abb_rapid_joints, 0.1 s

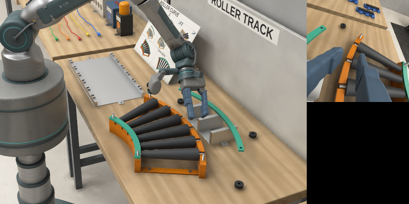R joints 39 53 91 -72 54 -50, 399 -552 993, -39 -68 -62, -90 44 8, 32. Torso joints 295. Base. Camera -552 -1433 1838, 56 64 -52, 77 -64 3
MoveAbsJ [39.5,53.5,91.1,-72.2,54.5,-50.3], vmax, fine, tool0;
g_MoveTo 32.4;
Set_torso [294.8];
Set_base [0.0,0.0,0.0];

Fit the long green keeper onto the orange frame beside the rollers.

MoveAbsJ [37.9,58.7,77.7,-65.1,56.9,-58.4], vmax, fine, tool0;
